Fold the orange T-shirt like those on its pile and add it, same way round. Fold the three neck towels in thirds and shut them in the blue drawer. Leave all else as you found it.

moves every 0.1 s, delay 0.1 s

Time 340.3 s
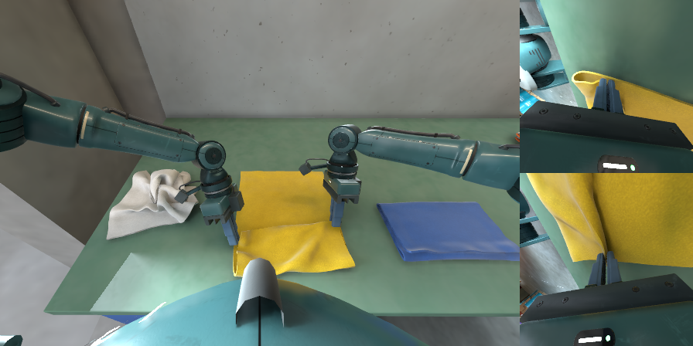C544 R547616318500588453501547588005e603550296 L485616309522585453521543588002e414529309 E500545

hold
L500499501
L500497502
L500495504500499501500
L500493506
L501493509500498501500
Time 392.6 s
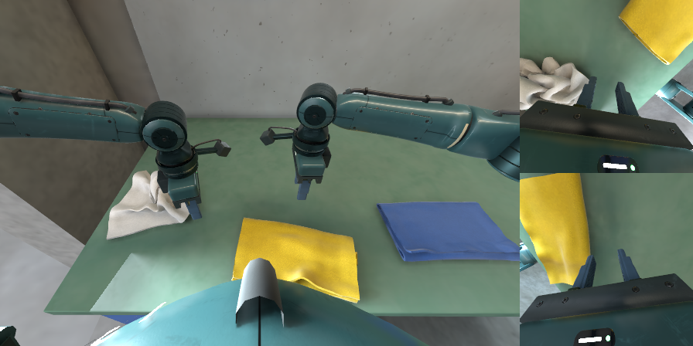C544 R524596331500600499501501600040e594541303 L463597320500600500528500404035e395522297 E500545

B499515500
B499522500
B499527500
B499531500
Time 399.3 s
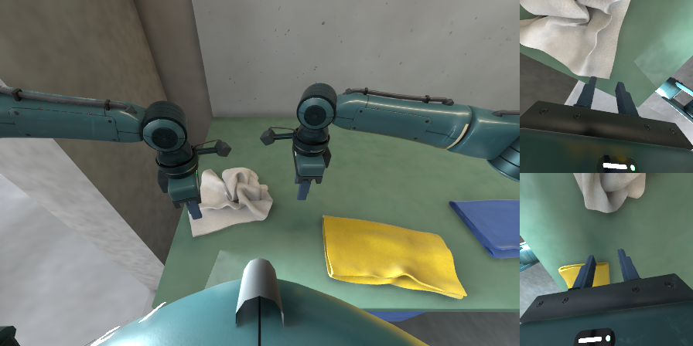C544 R523596330500600499502501600040e593541303 L463597321500600500525500403035e395523297 E500545

R492500496500506500500 L497499513500511500500
R490500495500507500500 L496499516500515500500
R489500495500508500500 L496499518500518500500
R488500495500509500500 L496499519500518500500
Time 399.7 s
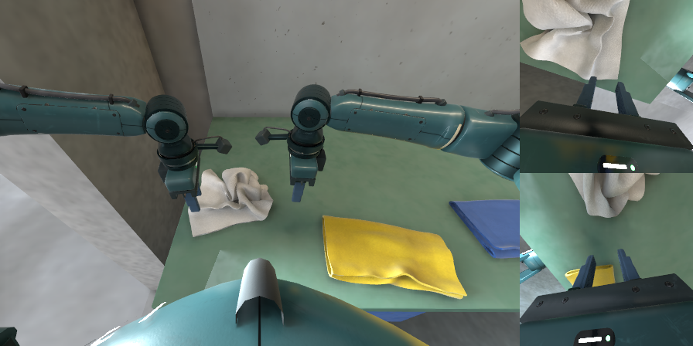C544 R520596329500600500510500599040e591541304 L462597326500600499509500400035e395523297 E500545

R487500495500509500500 L497499519500518500500
R486500494500509500500 L497499518500519500500
R486500495500509500500 L496499518501519500500e504500503
R486500495500509500500 L496500517501518500500e503499502
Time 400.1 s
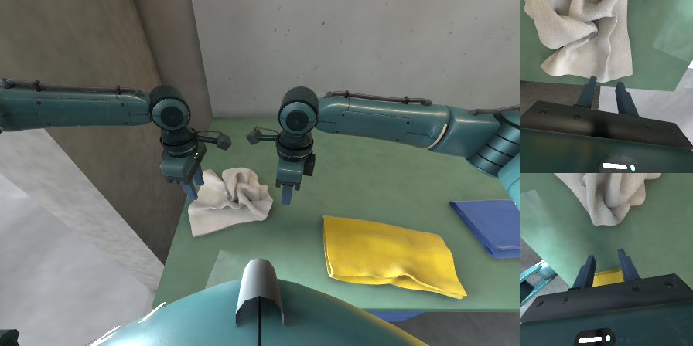C544 R515596327500600500524500597040e587542306 L461596334500600499481499402035e397525299 E500545

R485500495500509500500 L497500517500519500500
R485500496500509500500 L497500516500519500500
R485500497500509500500 L498499516500519500500
R485500496500509500500 L498500515500518500500
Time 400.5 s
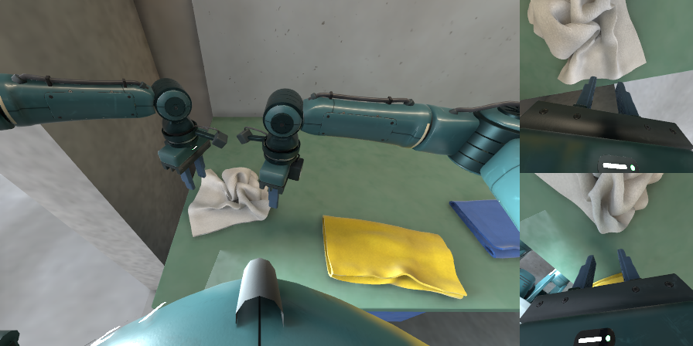C544 R508596324500600499539500592040e580542309 L459596342500600499451499413035e399526301 E500545

R484500496501508500500 L498500514501518500500
R484500497501508500500 L499500514501519500500
R483500497500509500494 L499500513500519500500
R483500498500510501500 L500501513500519500500e506501504
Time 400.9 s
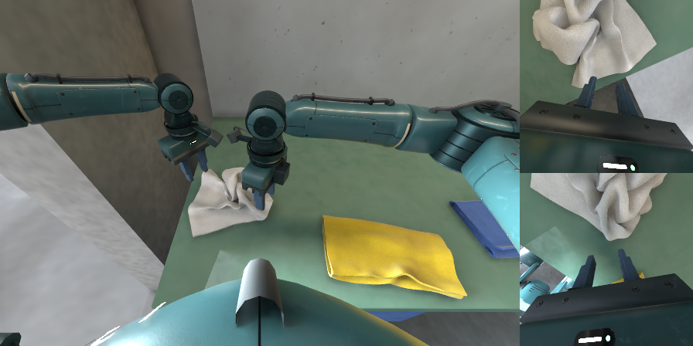C544 R502596323501600500549500587040e576542310 L459596348500600500431500427035e401527302 E500545

R483501498500510501500 L500501513500518500500e507499504
R482502498500511500500 L500501512500518500500
R480504497500511500500 L500502512500519500500
R480506498500511500500 L500503512500519500500
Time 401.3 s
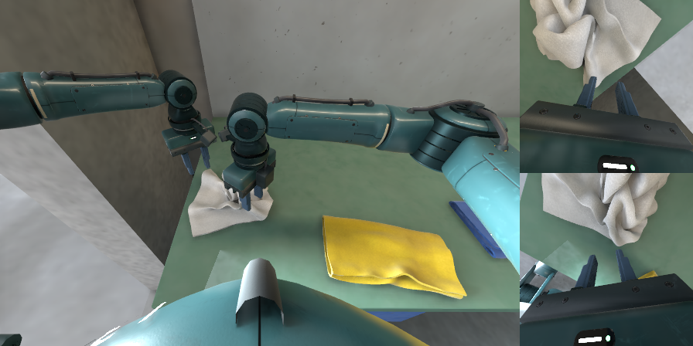C544 R493596322500600500564500577034e566543312 L459596354500600499412499452035e404528304 E500545

R480507498500511500500e480499502 L500504512501518500500
R480508498500511500500e481502501 L500506512501518500500
R479509498501511500500e481505500 L500506511500519500500
R478510498500512500500e479507499 L500506510500519500500
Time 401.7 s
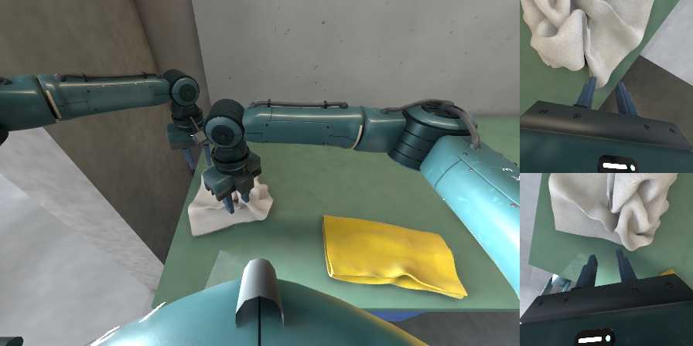C544 R484600321500600500576500565034e558545313 L459598359500600500402500479035e408531306 E500545

R478511498500511500500e478505499 L500508510500518500500
R477512498500511500500 L500508510500519500500
R477513499501511500500 L500508509500519500500
R478513499501511501500 L500508508500518500500
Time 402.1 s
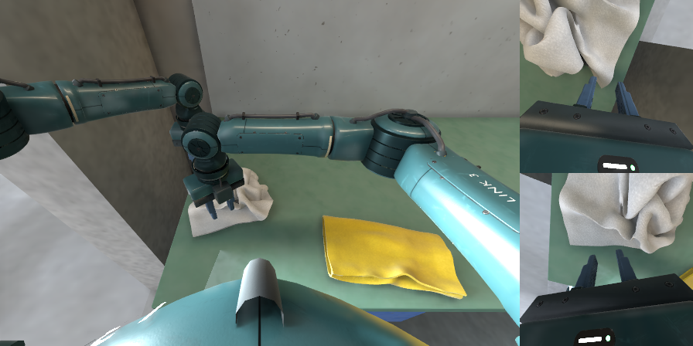C544 R475604321501600500585500553034e550547312 L459601363500600499400500504035e410533308 E500545

R478513499500511501500 L500509508500518500500
R480512500500510500500 L500508507500516500500
R482510500500508500500 L500507505501513499500
R487508500500506500500 L500505503501510499500e502499501
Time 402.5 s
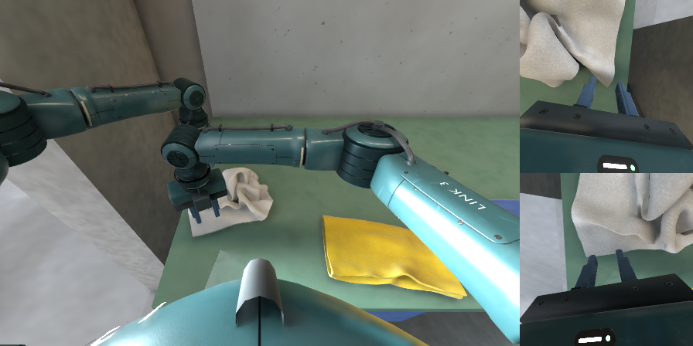C544 R466610320500600500592500539034e540550310 L459605366500600499405500530035e413536309 E500545

R491505500501504500500 L500503502500507500500e503498501
R496502500
R499500500 L500500500
L500500500500500500500
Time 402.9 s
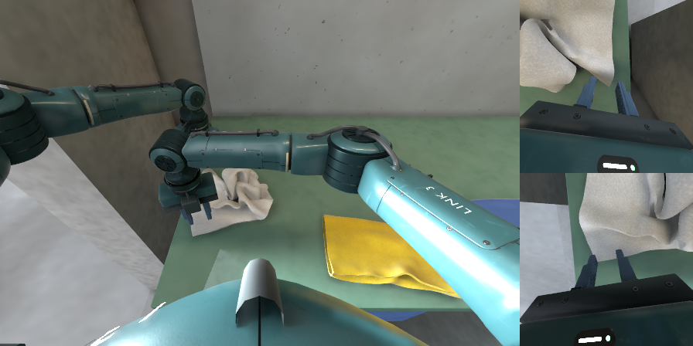C544 R462611320500600500594500533034e536551309 L459605367500600500408500540035e413535309 E500545

hold
L500501500
R499502501 L502502498
R497504501 L504505496
R496506501499499500500 L504509495
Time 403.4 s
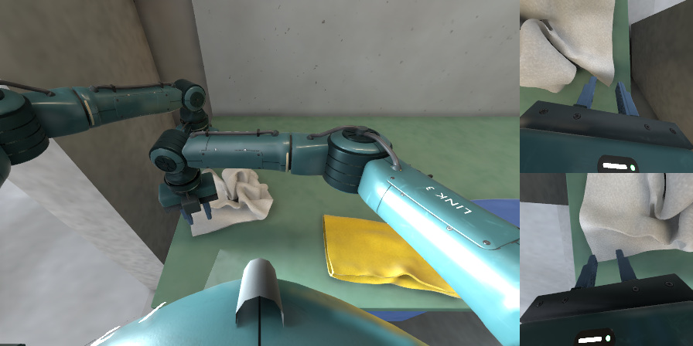C544 R461612321500600500594500533034e535551309 L460606367500600500409500540035e413536309 E500545

R496508501 L504512495
R498509501500499501500 L503514497
R500510501e501502499 L502515499
R501509501 L500516500
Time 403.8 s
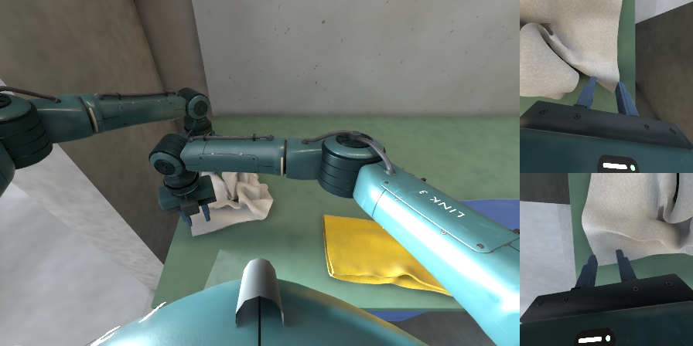C544 R460615321500600500594501534034e534553308 L461612365500600500408500540035e414538310 E500545

R500508500 L500515500
R499507499 L500513499
R500505500 L500508500
L499505500
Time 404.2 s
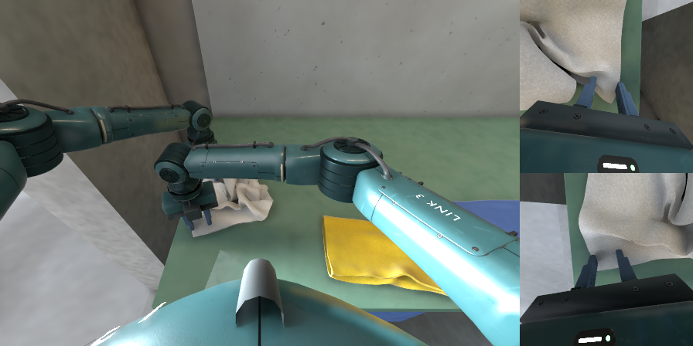C544 R460619321499600500594501534034e534555308 L461618365500600500409500540035e415542310 E500545

L499502500500500500497
L499502500500500500509
L500502500500500501490
L500501500
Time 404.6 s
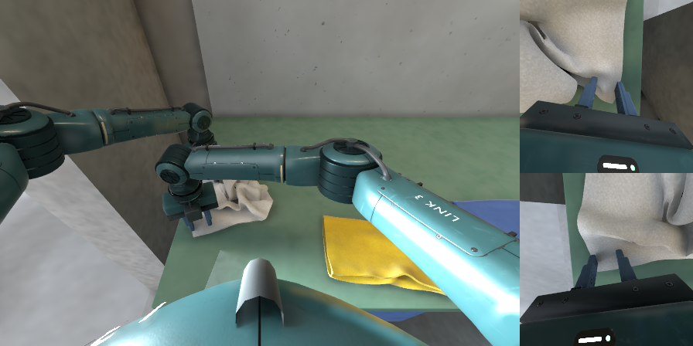C544 R460620321499600500594501534034e534555308 L461619365500600500409500540034e415542310 E500545

hold
L499502500500500500510
hold
hold
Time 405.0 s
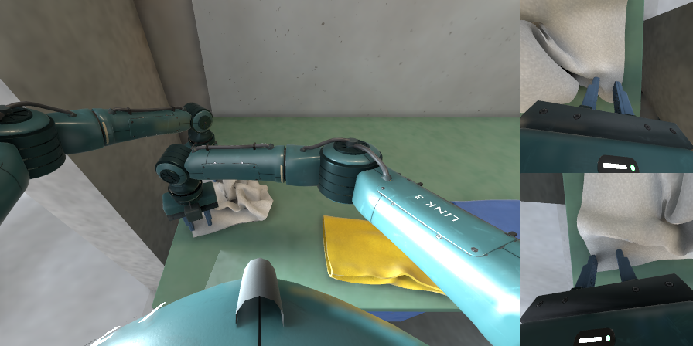C544 R460620321499600500594501534034e534555308 L461619365500600500409500541028e415542310 E500545

hold
R500501500
R500502500 L500502500
R500503500 L500503500
R500504500
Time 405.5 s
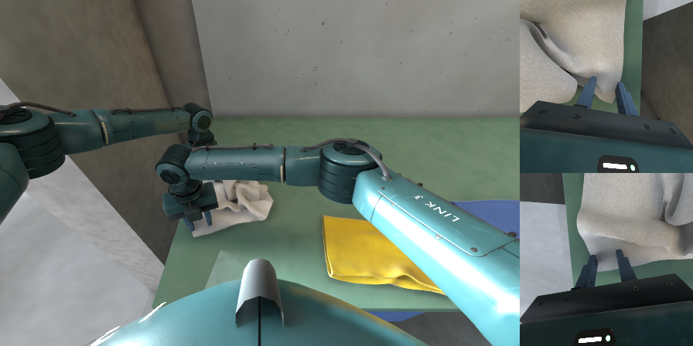C544 R460620321499600500594501534034e534555308 L461619365500600500409500541035e415542310 E500545

hold
R500503500499500500495 L500503500500500500494
L501503499
R501503501500500500490 L501503499500500500490
R502503501 L501504499
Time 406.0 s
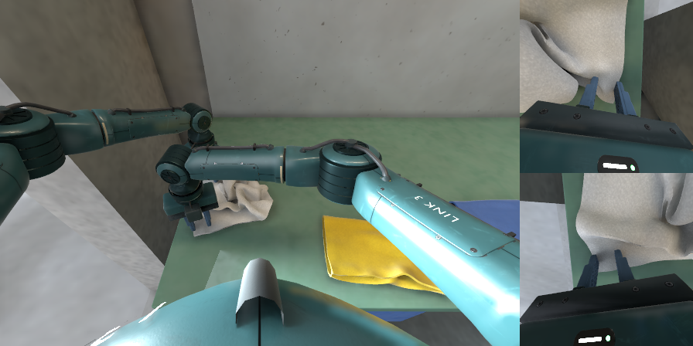C544 R460620321499600499594501534030e534556308 L461619365501600500409501541029e415543310 E500545

R503503501500500499497 L501503499500500501496
R504503502 L502503499
R503503502500500500495 L501504499500500501496
R503503502 L502503499
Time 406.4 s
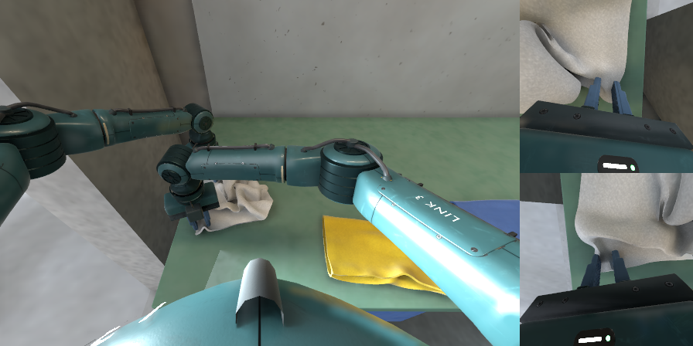C544 R461620322500600500594500534022e534556308 L462619365500600500409500541020e415543310 E500545

R503503501500500500495 L502503499500500500495
R503503501 L502504499
R503504501499500500494 L502504499500500500494
R504503502499500499494 L503503498500500501494
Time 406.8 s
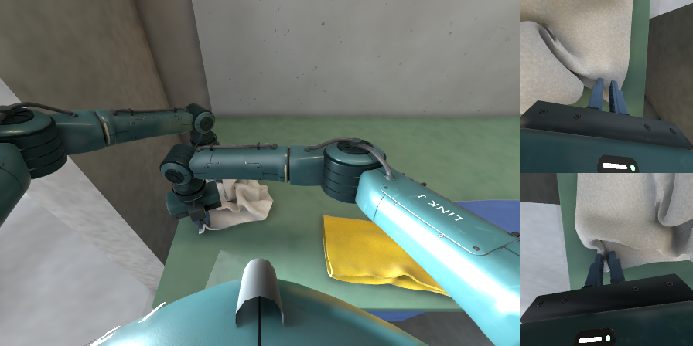C544 R462620322499600500594501535009e536556309 L463619364501600500409500541008e415543310 E500545

R505503502 L503503498
R504504502 L503504498499500500495
hold
R502503501500501500490
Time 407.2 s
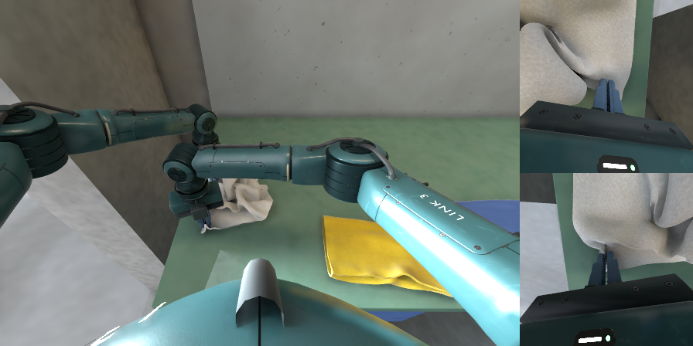C544 R463620322500600499594501535005e536556309 L464619364500600500408500540000e416543310 E500545

hold
L500503500
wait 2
L500499500
L500496500500500500510
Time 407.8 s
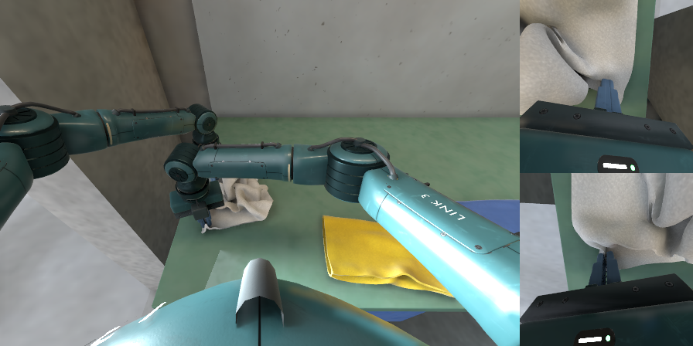C544 R463620323499600499594501534004e537556309 L464619364500600500408500540000e416542310 E500545

L500492500500501501508
L499488501500501501518
L499488505500500499500
L498492508499500497515
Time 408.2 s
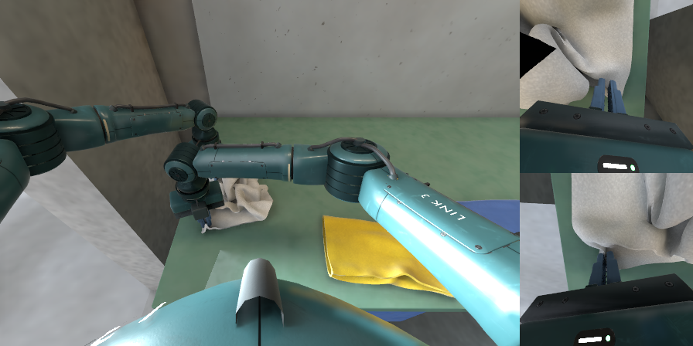C544 R463620322499600499594501534004e537556309 L464615364499600500409500541012e416541310 E500545

L497496511499500497500
L497499513499500497505
L497503510499500498500
L498507505499500498500
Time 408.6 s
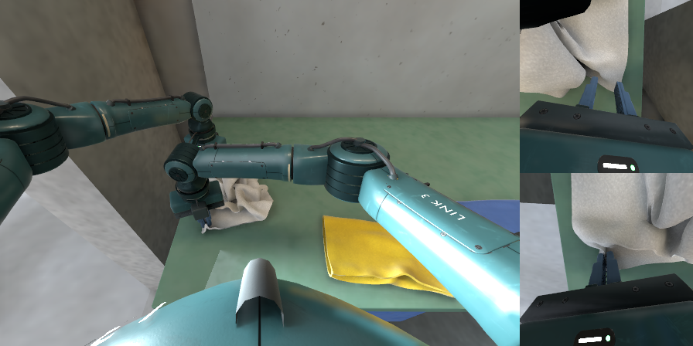C544 R463620322499600499594501534004e537556309 L463613368504600499409504541032e417541311 E500545

L500511502
L500514501
L500513501
L500509500
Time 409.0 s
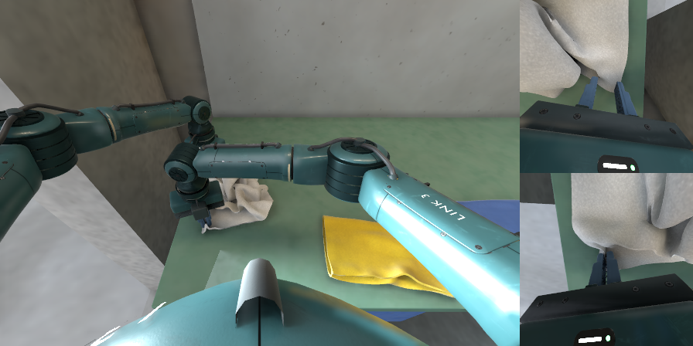C544 R463620322499600499594501534004e537556309 L463618369505600498409506541032e418545311 E500545

L500505500
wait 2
L500503500
hold
L500504500
hold
L500504500
hold
L500505500
hold
L500504500500500500495
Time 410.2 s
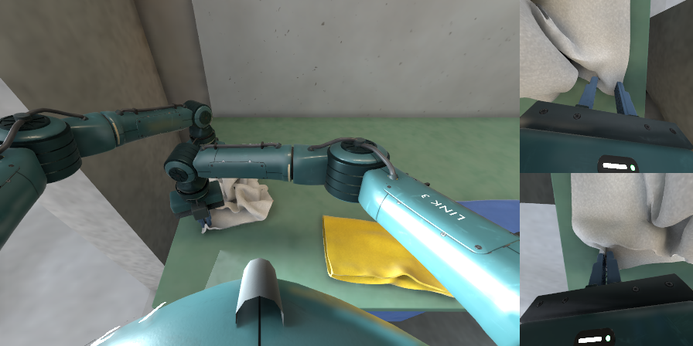C544 R463620323499600500594501534004e537556309 L463619370505600498409506541031e419546311 E500545

L501504499
L502504499500500500490
L502504499
L502505499499500500495
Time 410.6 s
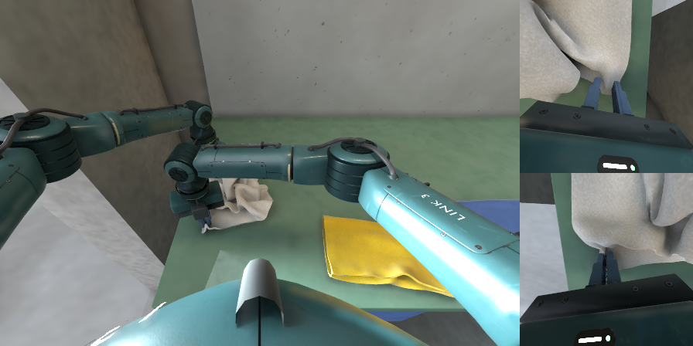C544 R463620323499600499594501534004e537556309 L464619369505600498409506541021e419546311 E500545

L503504498
L502504498500500500495
L502504499
L502505499500500500494
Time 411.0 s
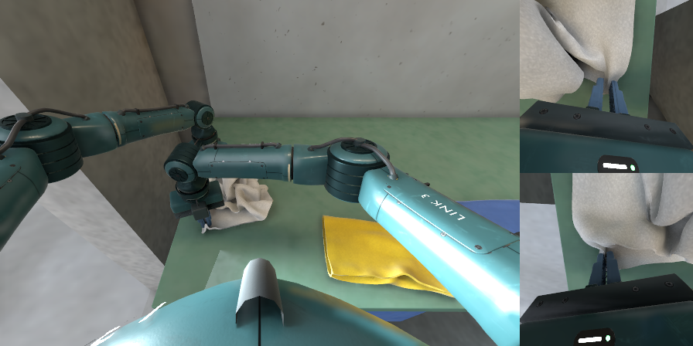C544 R463620323499600499594501534004e537556309 L465619369505600498409506541012e419546311 E500545

L503504498499500500494
L503504498
hold
hold
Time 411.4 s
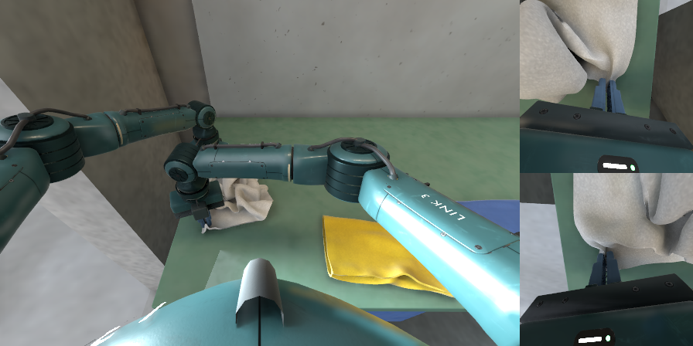C544 R463620322499600499594501534004e537556309 L466619369505600498409506541005e420546311 E500545

L500505499500500500490
hold
hold
R501500500500499499500 L499502499
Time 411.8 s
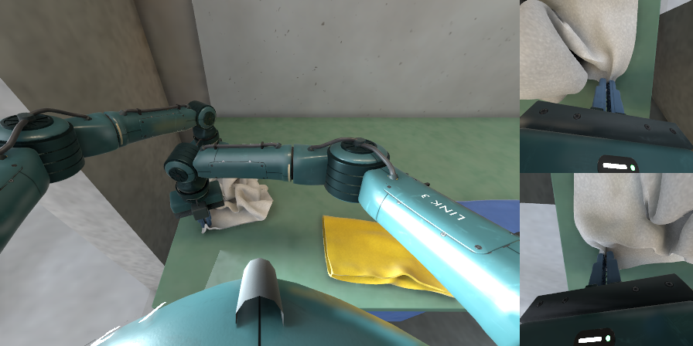C544 R463620323499600499594501534004e537556309 L466619369505600498409506541004e420546311 E500545

R501497500 L499498499500499501500
R501492500501499500500 L498493499501498501500
R501486499501499500500 L497488499502498502500
R502481499501498500500 L497482500502498502500
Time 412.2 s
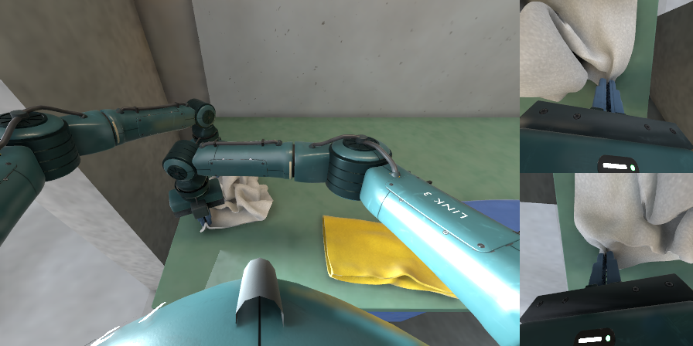C544 R464616322500600501594500535004e538554309 L465616368504600499408504539004e418544311 E500545

R503478499501498500500 L498479500501497502500
R505475500502498499500 L497476499502496502500
R505472499502497499500 L496473499502496502500
R506470499502497499500 L496472499502495502500e494482497
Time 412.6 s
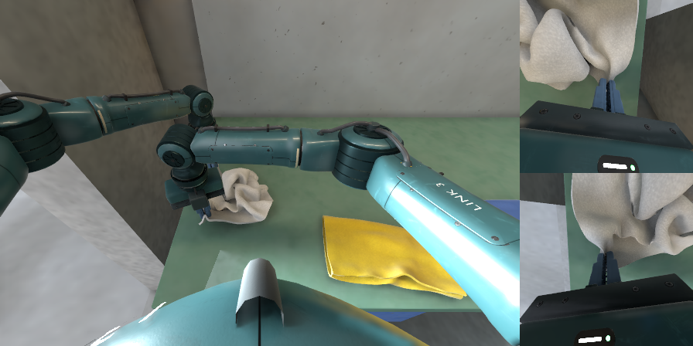C544 R466606322500600503592498539004e540548311 L464606368501600502406500534004e415538310 E500545

R507470499502496500500 L497471499502494501500e494481497
R508471499502495500500 L497471499502492500500e493483496
R508471500502495499500 L497471499503491500500
R509471500502495499500 L496472498503492500500
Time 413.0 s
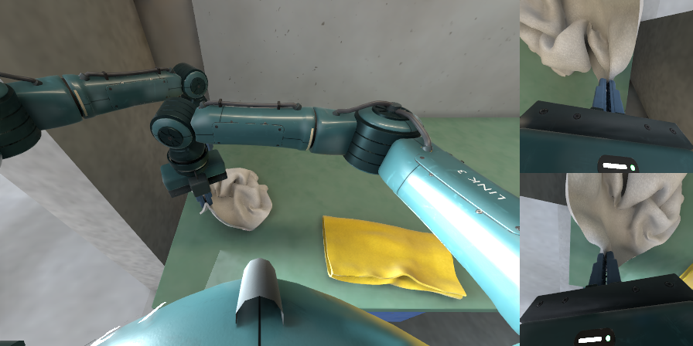C544 R469593322500600507590497544004e544541312 L462593367500600506403498523004e412531308 E500545

R509472499502495499500e509481502 L497472498502492499500e495493498
R508476499502495499500 L498475499502493499500e496486496
R508480500502496499500 L497480499502494500500e497485496
R506485500501497500500 L498485499501496500500
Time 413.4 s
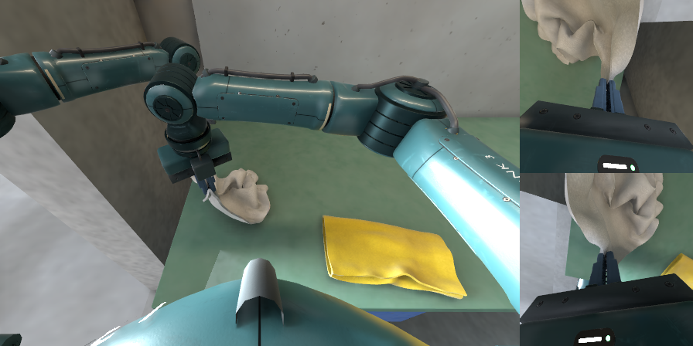C544 R473582321501599510586494550004e547534312 L461582367500600510401499513004e409525306 E500545

R504490500 L500490499500497500500
R502495500500499500500 L500495500500498500500
hold
hold
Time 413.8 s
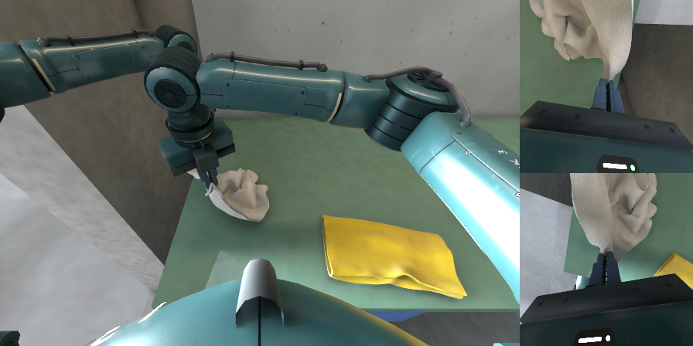C544 R474579321500599510586494551004e548533312 L461579366500599510401499511004e409524306 E500545

hold
L500500500
hold
hold
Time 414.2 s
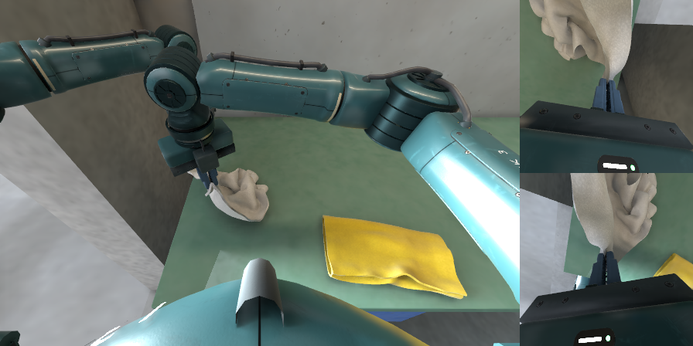C544 R474579321500599510586494551004e548533312 L461579366500600510401499511004e409524306 E500545

hold
hold
R503497501501498499500 L500497500501497499500
R507493502502497499500 L500493500502495499500
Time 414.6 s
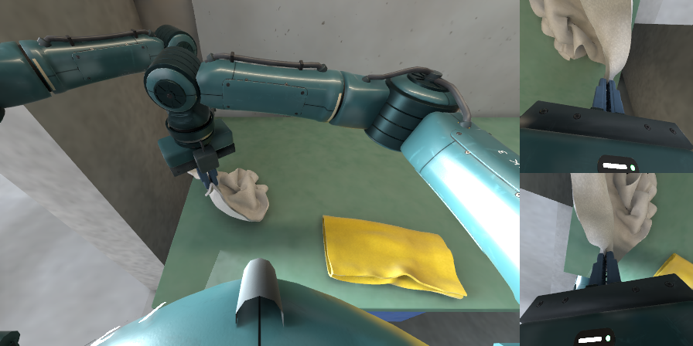C544 R474579321501599510585494552004e548533312 L461579366500599510401499510004e409524306 E500545

R511488503502495499500 L500488500502493499500
R515485504502494499500 L500485500502491498500
R518481505503493498500 L500481500503488497500
R520477507503492498500 L500477500503486497500
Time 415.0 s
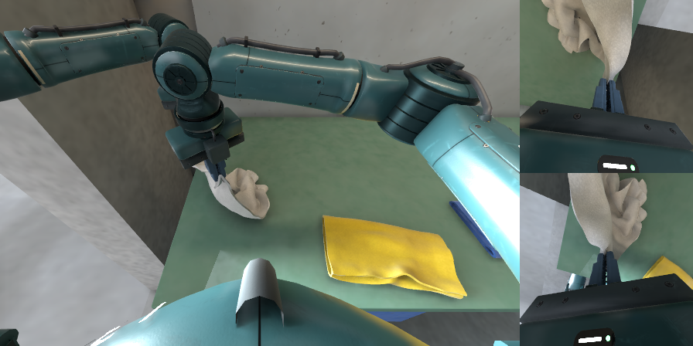C544 R481572323501599515580490559004e554529312 L461572366501599514400502496003e407521304 E500545

R521476508503491498500e518483498 L501476500503485497500
R521476509504491498500e520473495 L501476501504485497500
R520476509504491498500e519475494 L501476500504485497500
R519475510504491498500e516484495 L501475500504485497500
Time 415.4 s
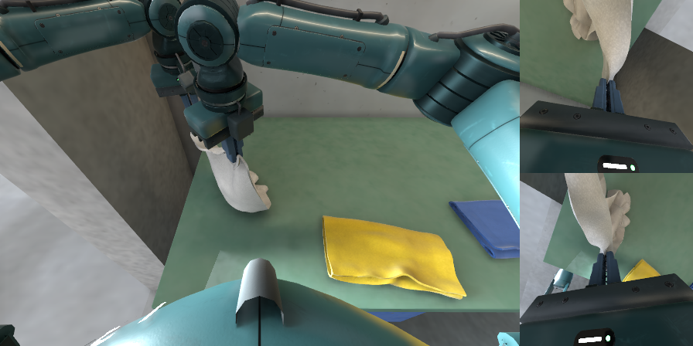C544 R490562327502598520572484568004e563520311 L461562366502598520404508474003e407516303 E500545

R518475511504491498500e515487495 L501475500504485496500
R518475512504491497500e516480492 L501475500504485496500
R517475512504491498500e515479491 L501475500503485497500
R516474512504491498500e515482491 L501475501503485497500
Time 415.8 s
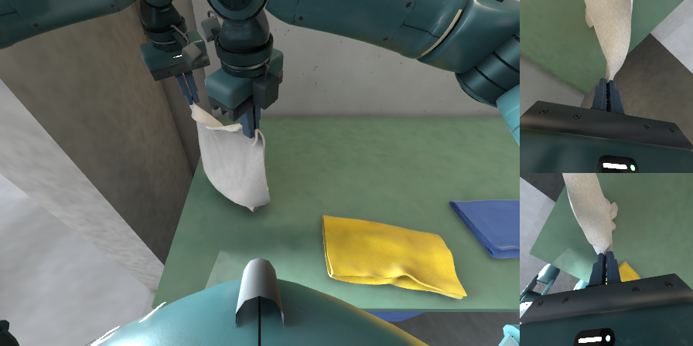C544 R497551332502596526561478576004e570513307 L462551366502597526413514454003e407511301 E500545

R516474513504491498500 L502475501504485497500
R515475513504491498500 L501475500504485497500
R514475513504491497500 L501474500504485496500e503486494
R513474514504491496500 L501474501504485494500e502486494
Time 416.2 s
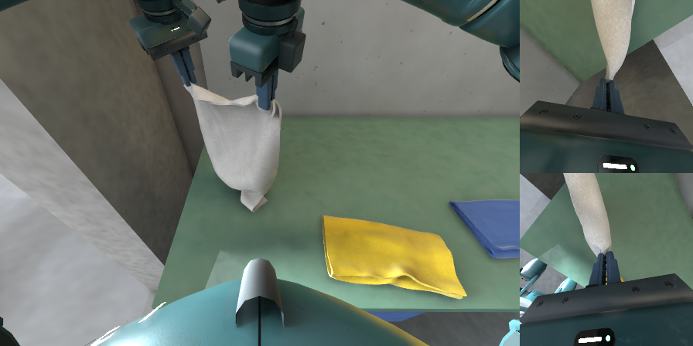C544 R503541337501595531551473581004e574509305 L462541366501595531424521438003e408508300 E500545

R512474515505491496500e504481490 L501475501504486494500
R512474516505492496500e505479488 L501475501504486493500
R512474516505492496500 L502474502505486493500
R511474517505491496500 L502474502505487494500
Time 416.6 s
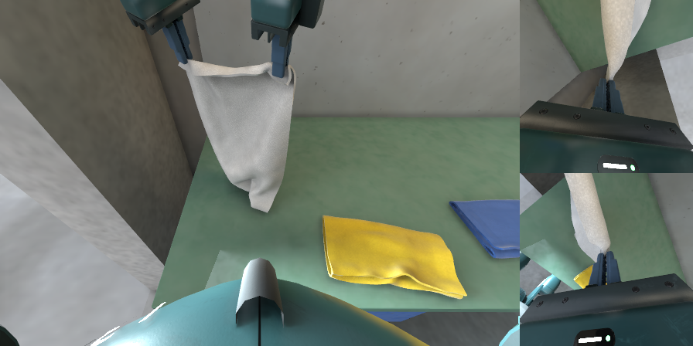C544 R509528344502592538537464585004e576501301 L463529367503592538444533424003e409501297 E500545

R510474519505491496500 L502474502505487494500
R510474520505491495500 L503474502505486493500
R510474520505491495500 L502474503504486493500
R510473521505492496500 L502473503504486493500e508487495
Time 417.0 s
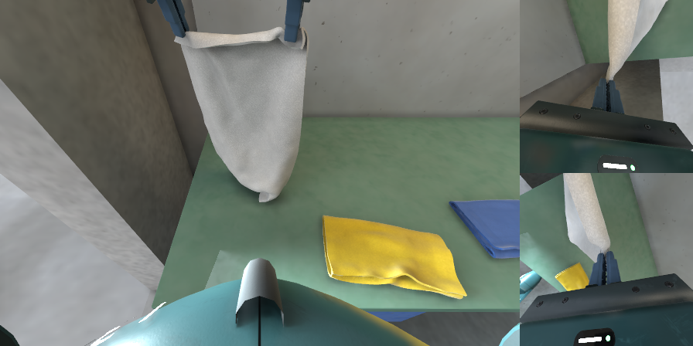C544 R513519352503590544525457587004e575499299 L464519368504590544461542418003e410498296 E500545

R510473522505492496500 L502473503505486494500
R508474522505491496500 L502474503505487494500
R507476521505492496500 L502476503504488494500
R506479518505493496500 L502479503504489495500
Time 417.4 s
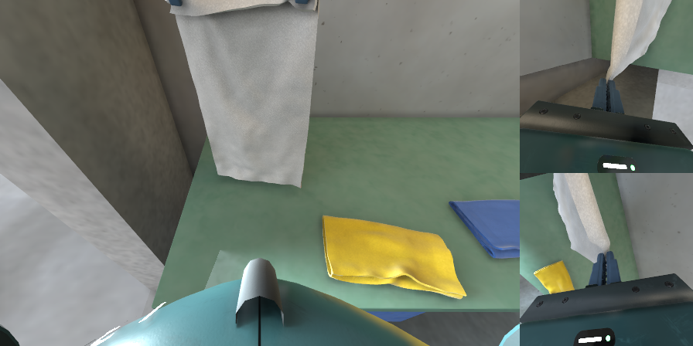C544 R518506362502586551510449586004e571495298 L465506369503586551485551415003e415492294 E500545

R504482515504494497500 L502482502503491496500
R503485513503495498500 L501485502503493496500
R503489510502497498500 L500489502502494497500
R502492507502498498500 L501493501501496498500
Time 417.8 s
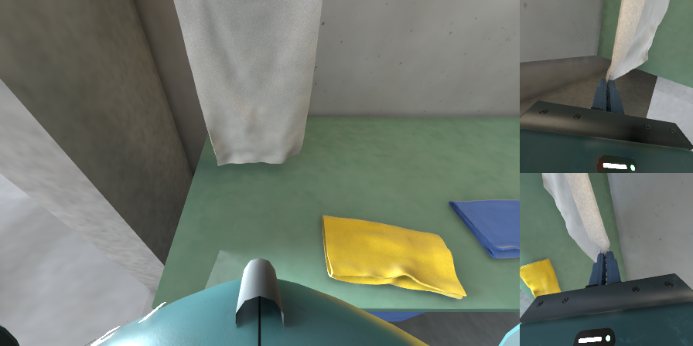C544 R519500368501584554502446584004e568493297 L465500370502584554496554416003e418490293 E500545

L501496500
hold
R500500500
hold
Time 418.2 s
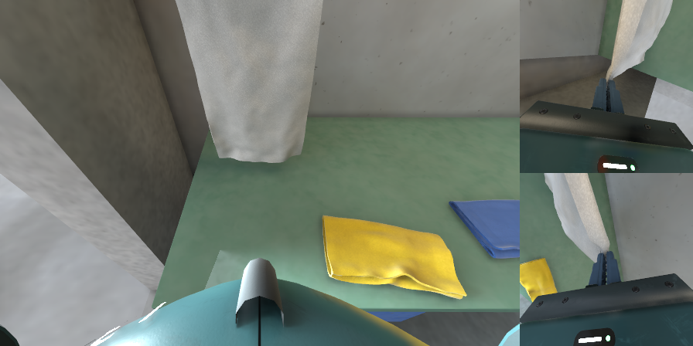C544 R519498369501583555501445583004e567493297 L466499370501584555498555416003e419490293 E500545

L499500500500499500500
hold
hold
hold
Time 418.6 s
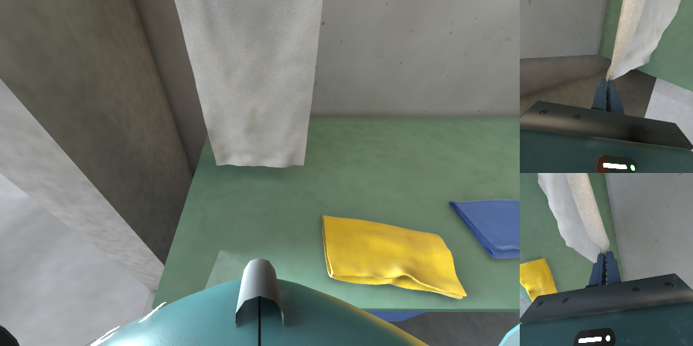C544 R519498369501583555501445583004e567493297 L466499370501584555499555416003e419490293 E500545

hold
hold
hold
hold
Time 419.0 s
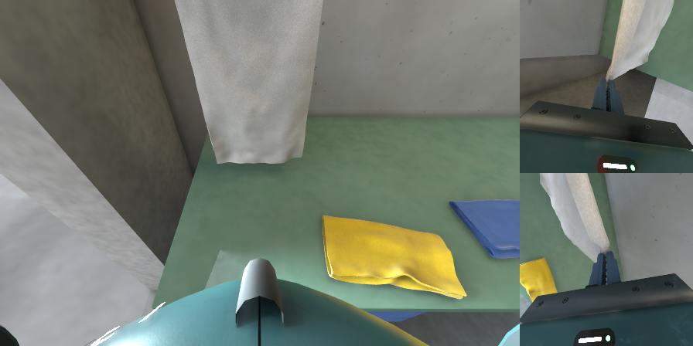C544 R519498369501583555501445583004e567493297 L466499370501584555499555416003e419490293 E500545

hold
hold
hold
hold
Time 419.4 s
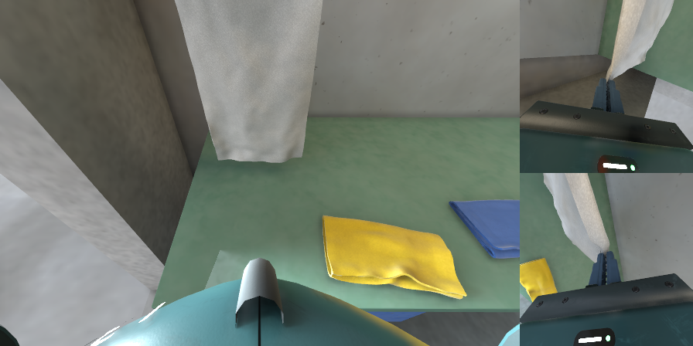C544 R519498369501583555501445583004e567493297 L466499370501584555499555416003e419490293 E500545

hold
hold
hold
hold
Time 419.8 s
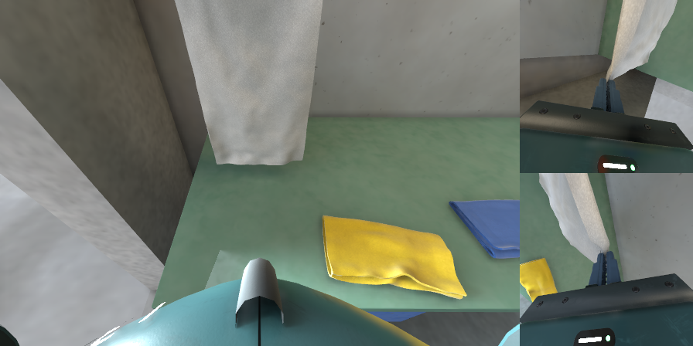C544 R519498369501583555501445583004e567493297 L466499370501584555499555416003e419490293 E500545

hold
hold
hold
hold
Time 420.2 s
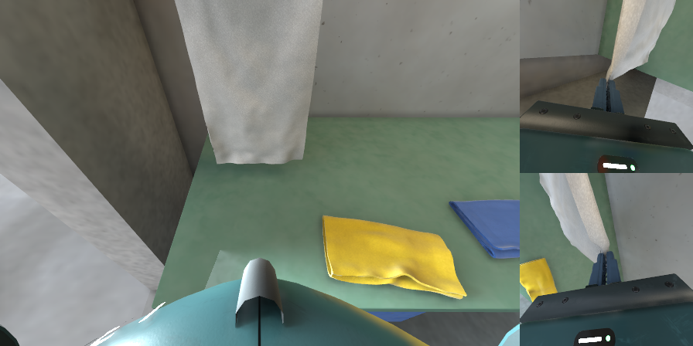C544 R519498369501583555501445583004e567493297 L466499370501584555499555416003e419490293 E500545

hold
hold
hold
R500502502 L500500502
